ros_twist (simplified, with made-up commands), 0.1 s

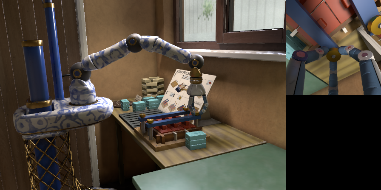R 568 -345 105, 0 0 -100, 93 37 0, 26, tips 0 -20 146, 18 10 146, -19 11 146. Base. Camera -92 -1375 468, 34 92 -21, 93 -35 -4

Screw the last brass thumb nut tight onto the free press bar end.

twist: {linear: {x: 0.000, y: 0.000, z: 0.000}, angular: {x: 0.00, y: 0.00, z: -1.93}}
gripper: {position: 0.012}
thumb: {thumb_x: 0.000, thumb_y: 0.000, thumb_z: 0.000}
index: {index_x: 0.000, index_y: 0.000, index_z: 0.000}
middle: {middle_x: 0.000, middle_y: 0.000, middle_z: 0.000}
cmd_vel: {linear: {x: 0.000, y: 0.000}, angular: {z: 0.00}}
